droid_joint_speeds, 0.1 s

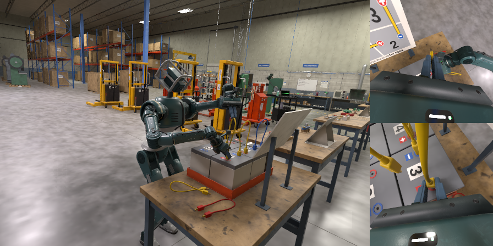R joints 67 43 -61 88 93 -61 -29, 575 -122 234, 30 63 -71, 91 -42 1, 19. L joints 104 8 -72 70 83 -70 15, 575 -101 469, 47 -53 -70, -76 -65 -2, 6. Torso joints 378. Base. Camera 982 -1221 665, -54 81 -22, 82 56 7

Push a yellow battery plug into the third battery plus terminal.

[0.01, 0.02, 0.01, 0.05, -0.01, 0.00, 0.03, 1.00, 0.02, 0.02, 0.00, 0.06, -0.01, -0.01, 0.05, 1.00, -0.001, 0.000, 0.000, 0.00]
